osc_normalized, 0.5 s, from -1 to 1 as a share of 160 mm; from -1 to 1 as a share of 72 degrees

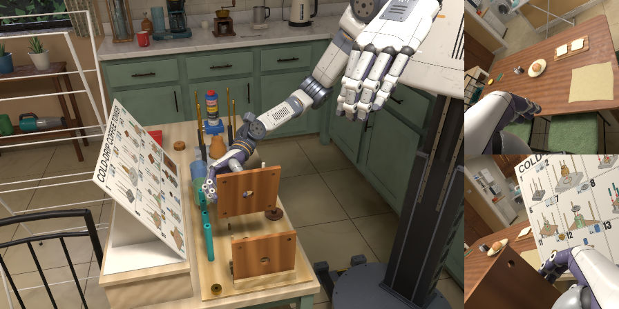R 571 -256 224, 44 82 -38, 88 -47 1, 58, tips 15 10 125, 23 83 125, 6 83 125, -9 41 58, -21 40 52. L 539 56 562, 0 0 -100, -100 0 0, 96, tips 15 12 123, 21 -106 124, 4 -106 125, -13 -107 122, -28 -104 102. Base. Camera 999 305 773, -53 -67 -52, -76 64 -5

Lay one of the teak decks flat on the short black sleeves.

[-0.180, -0.603, 0.388, -0.241, 0.120, 0.014, 0.10, -0.007, 0.004, 0.001, 0.000, 0.000, 0.000, 0.000, 0.000, 0.000, -0.006, 0.004, -0.004, -0.002, 0.005, -0.006, 0.000, 0.000, 0.000, 0.000, 0.000, 0.000, -1.00, 0.000, 0.000, 0.000, 0.000, 0.000, 0.000, 0.000, 0.000, 0.000, 0.000, 0.000, 0.000, 0.000, 0.000, 0.000, 0.000, 0.000, 0.000]
